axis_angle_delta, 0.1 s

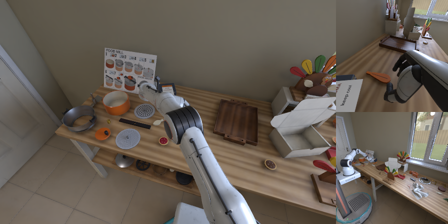R 754 323 867, 49 -6 -87, -2 -100 6, 30, tips 23 31 156, 23 103 158, 9 62 105, -14 57 94, -30 55 85. Base. Camera 22 182 1599, 66 19 -73, 28 -96 0

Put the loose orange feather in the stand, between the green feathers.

position: 0.0 -0.1 0.2; rotation: 0.33 -0.84 0.42 0.2; gripper: 3.0; thumb: 0.0 0.1 0.0; index: 0.0 0.0 0.0; middle: -0.1 0.0 0.0; little: 0.0 0.0 0.0
base: -0.1 0.0 0.0
